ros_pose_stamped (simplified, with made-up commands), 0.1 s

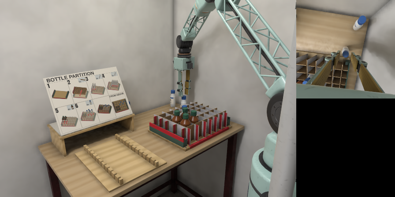R 854 -368 158, 0 0 -100, 0 -100 0, 48. Camera -198 757 620, 75 -58 -31, -62 -78 -4
pose: {position: {x: 0.8540, y: -0.3681, z: 0.1583}, orientation: {x: -1.000, y: -0.001, z: 0.000, w: 0.000}}
gripper: {position: 0.0485}

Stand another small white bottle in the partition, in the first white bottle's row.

pose: {position: {x: 0.8541, y: -0.3681, z: 0.1433}, orientation: {x: -1.000, y: -0.001, z: 0.000, w: 0.000}}
